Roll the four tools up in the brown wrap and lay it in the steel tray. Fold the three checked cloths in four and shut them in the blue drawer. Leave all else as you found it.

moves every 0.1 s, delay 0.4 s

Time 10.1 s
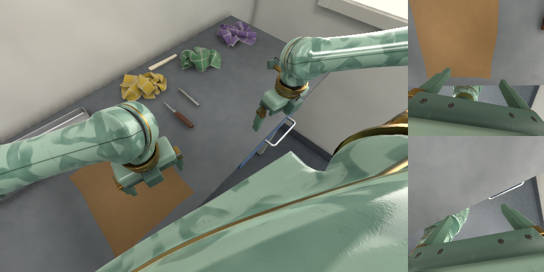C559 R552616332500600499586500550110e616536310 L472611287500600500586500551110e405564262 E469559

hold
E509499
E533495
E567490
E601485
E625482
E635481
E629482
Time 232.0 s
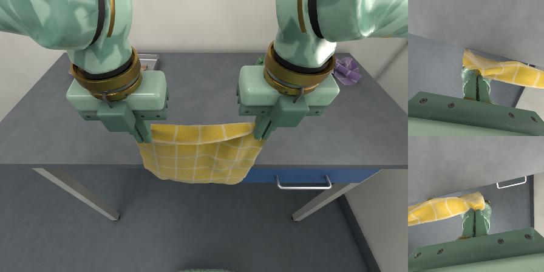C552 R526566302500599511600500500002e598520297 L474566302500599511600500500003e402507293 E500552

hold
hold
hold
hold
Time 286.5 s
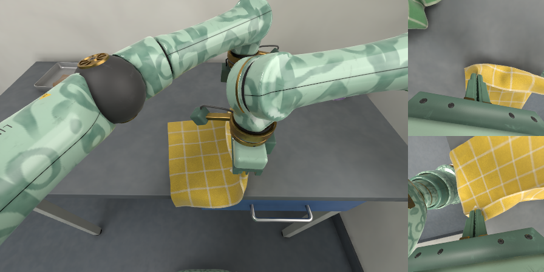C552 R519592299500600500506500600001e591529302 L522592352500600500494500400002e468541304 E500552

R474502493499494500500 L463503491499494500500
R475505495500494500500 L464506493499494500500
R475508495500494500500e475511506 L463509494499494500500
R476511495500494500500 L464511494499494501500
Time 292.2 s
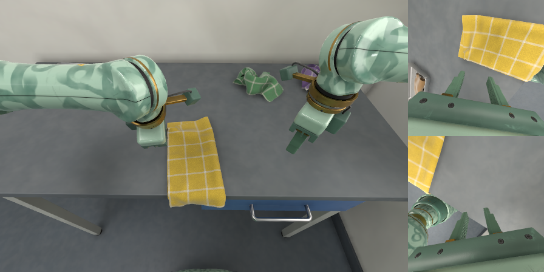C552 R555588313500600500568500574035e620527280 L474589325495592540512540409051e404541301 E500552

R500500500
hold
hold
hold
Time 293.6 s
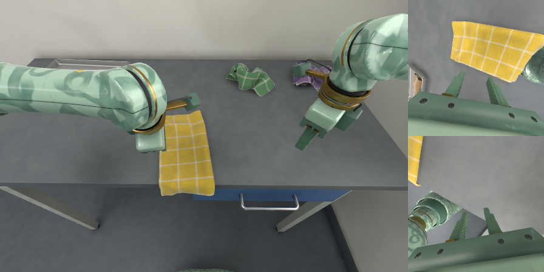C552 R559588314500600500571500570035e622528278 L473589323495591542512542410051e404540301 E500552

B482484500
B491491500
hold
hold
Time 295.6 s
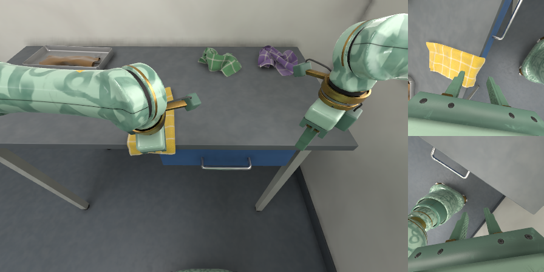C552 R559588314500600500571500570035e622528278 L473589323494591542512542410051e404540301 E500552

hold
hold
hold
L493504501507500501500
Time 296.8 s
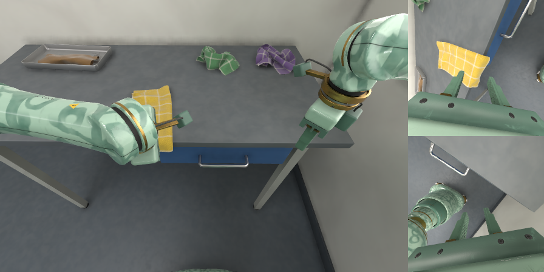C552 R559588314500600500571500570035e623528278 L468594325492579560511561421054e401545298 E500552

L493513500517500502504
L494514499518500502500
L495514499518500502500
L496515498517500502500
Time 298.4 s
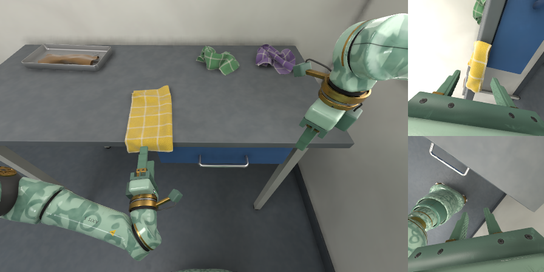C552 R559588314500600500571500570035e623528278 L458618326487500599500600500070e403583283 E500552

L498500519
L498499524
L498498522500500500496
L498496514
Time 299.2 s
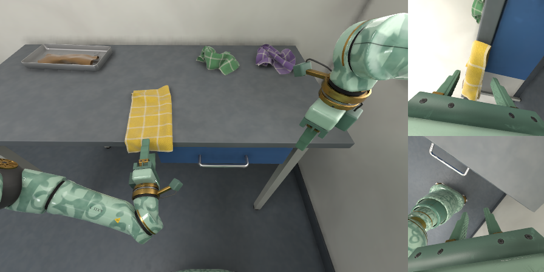C552 R559587314500600500571500570035e623528278 L457619335487500599500600500068e404579286 E500552

L501495493500500500493e499499500
L501494492
L502494492500500500492
L501493491
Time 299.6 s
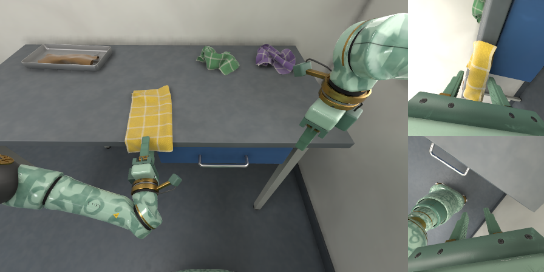C552 R559587314500600500571500570035e623528278 L457617337487500599500600500055e404578287 E500552

L501493491501500500492
L500493493
L500495496500500500497
L500497502
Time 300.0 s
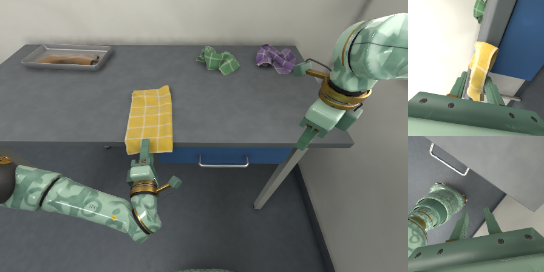C552 R559587314500600500571500570035e622528278 L457615334487500599500600500040e403578287 E500552

L499500508500500500497
L499501510
L499502510
L499500508
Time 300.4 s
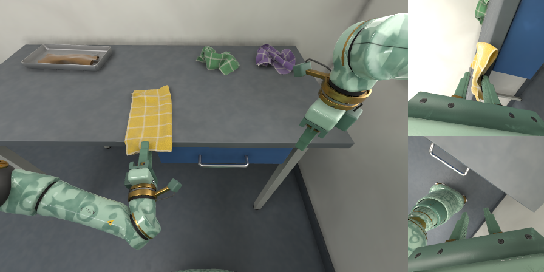C552 R559587314500600500571500570035e623528278 L458612331487500599500600500029e402578285 E500552

L499500506
hold
hold
hold
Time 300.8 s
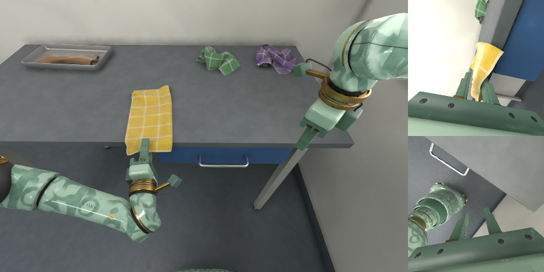C552 R559587314500600500571500570035e623528278 L457612335487500599500600500026e402577287 E500552

hold
L500502498500500500490
L500505497500500500482
L501505496
L501505496500500500495
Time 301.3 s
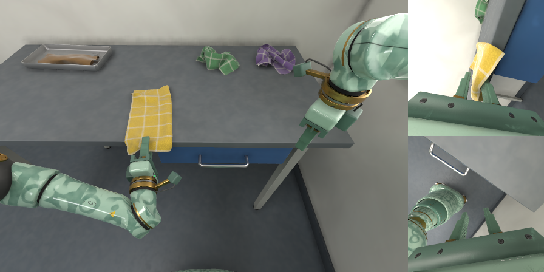C552 R559587314500600500571500570035e623528278 L457613336487500599500600500026e402576287 E500552

L500503498e503500501
hold
L500503499
hold
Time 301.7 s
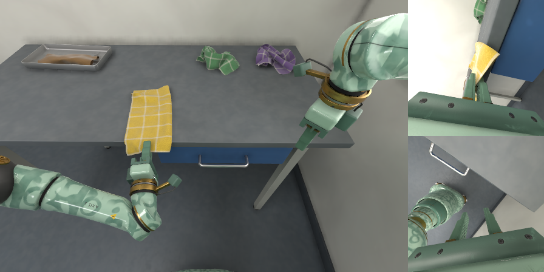C552 R559587314500600500571500570035e623528278 L457614335487500599500600500003e403577287 E500552

hold
hold
hold
L500499498494501499500
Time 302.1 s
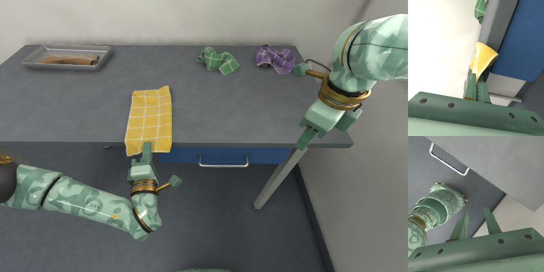C552 R559588314500600500571500570035e622528278 L457615335487499599500600501003e403578287 E500552

L500494498489501499500
L499488497485500498500
L500482497484500498500
L500479496483500498500e487476505
L501478496483500498500e489476505
L501478495484500498500e490477503
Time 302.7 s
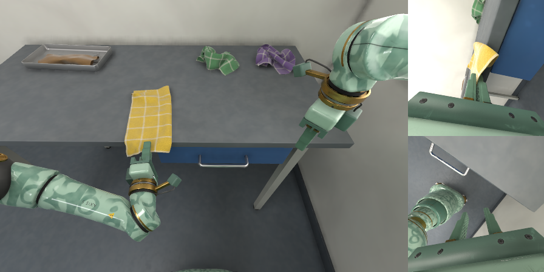C552 R559588314500600500571500570035e622528278 L457614334488507599501600494003e402575288 E500552

L500477495484500498500
L500478495482500498500
L500479496481500498500
L501479496481500498500
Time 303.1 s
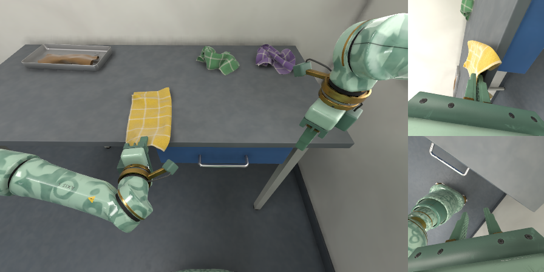C552 R559587314500600500571500570035e623528278 L457606333488530595504595470003e396566289 E500552

L500479496481499498500
L500480497481499498500
L500482497480500498500
L499483499480500498500
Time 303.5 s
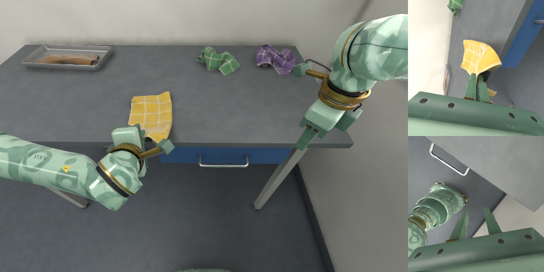C552 R559588314500600500571500570035e623528278 L458597331490553584506585447003e392556290 E500552

L499484499480499497500
L500485500480499497500
L500486501481500498500
L500488502482500498500
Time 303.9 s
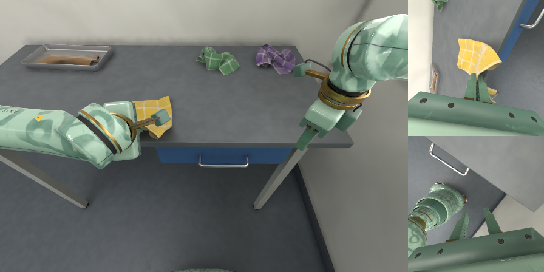C552 R559588314500600500571500570035e622528278 L458589330491574567509567427003e390545291 E500552

L500490503484500498500
L500494502490500498500
L500497500496500499500
hold
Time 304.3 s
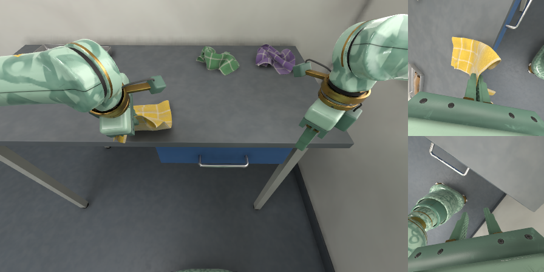C552 R559588314500600500571500570035e622528278 L458583330494590543511544411003e390537292 E500552

hold
hold
hold
hold
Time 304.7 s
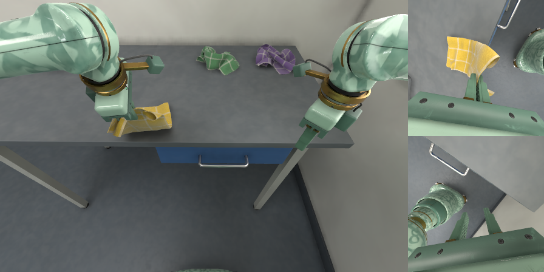C552 R559588314500600500571500570035e622528278 L458580330497596529512529405003e391534292 E500552

L500500499
hold
hold
hold
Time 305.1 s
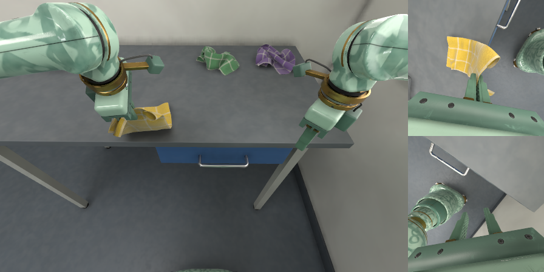C552 R559588314500600500571500570035e622528278 L458580330497596529512529405003e391534292 E500552

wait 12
L501499491502500500500
L502499482503500501500
L503499475503500501500
L503501476502500500500
L502503486498500499500
L500506499494500499500
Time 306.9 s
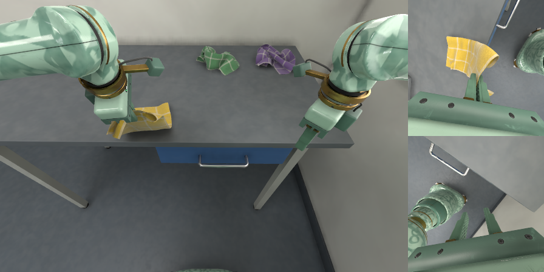C552 R559588314500600500571500570035e622528278 L458580328497595531512531406003e391534292 E500552

L498509513491500499500
L497511522489500499500
L496513529487500499500
L496515532487500498500
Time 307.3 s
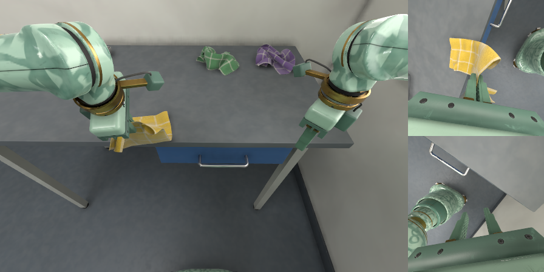C552 R559588314500600500571500570035e622528278 L459581321497595531512532406003e390532291 E500552

L496517533487500498500
L495519533487500498500
L495521533487500499500
L495522532488500499500
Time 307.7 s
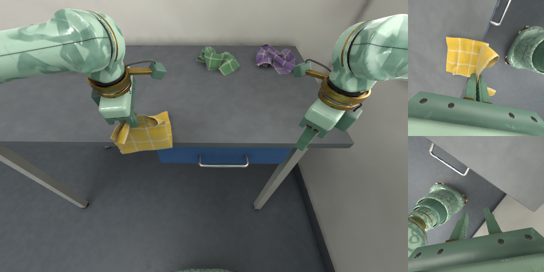C552 R559588314500600500571500570035e622528278 L458586331498599514512514402003e392536293 E500552

L496523529490500499500
L496522527492500499500
L496521523493500499500
L498517518494500499500
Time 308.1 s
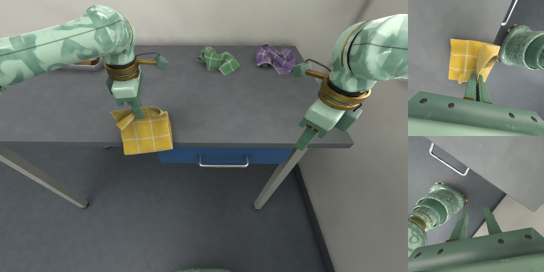C552 R559588314500600500571500570035e623528278 L456594345501600494512494401003e401541299 E500552

L499509510
L499502503
hold
hold
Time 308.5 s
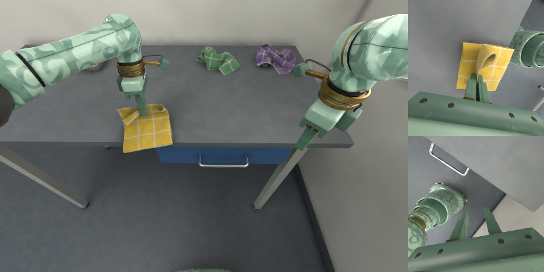C552 R559588314500600500571500570035e622528278 L454603355503598481512481403003e413546304 E500552

hold
L499504500495500500500
L498507501492500500500
L499509501491499499500
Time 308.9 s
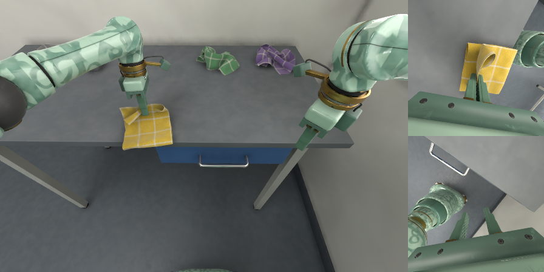C552 R559588314500600500571500570035e623528278 L454605357503598480512480403003e417547305 E500552

L500508500493500499500
L500505499
hold
hold
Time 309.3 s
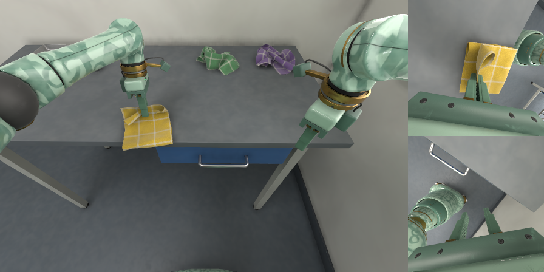C552 R559588314500600500571500570035e623528278 L454607357503596472512472405003e421548306 E500552

hold
L499499502500500500511
L499499504500500500527
L499499506503500501500
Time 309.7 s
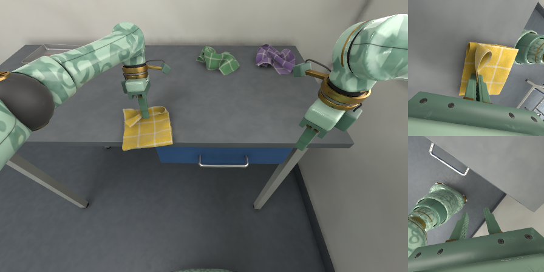C552 R559588314500600500571500570035e622528278 L454609357504595468511468406003e427549307 E500552

L500499508508500501506
L499499512512500501500
L498500515513500501500
L498501518513500502500
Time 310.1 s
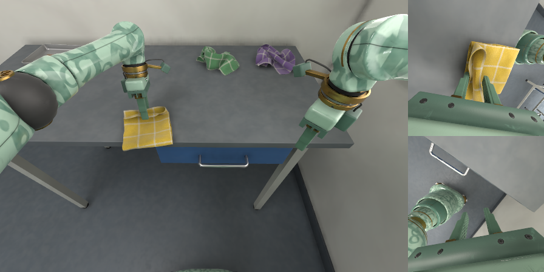C552 R559588314500600500571500570035e622528278 L454609358504595468511468406030e428549307 E500552

L498501518513500502500
L498497516512500501500
L497490512510500501500
L496477506506500500500
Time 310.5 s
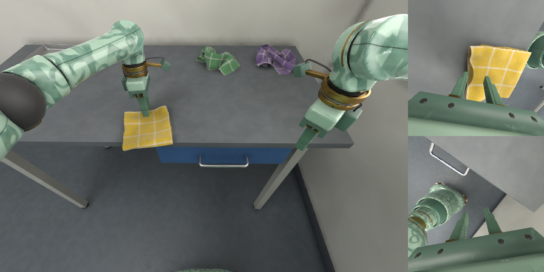C552 R559588314500600500571500570035e623528278 L453609364502599484512484402036e424549307 E500552

L494466499
L489463488
L484466478
L481474469
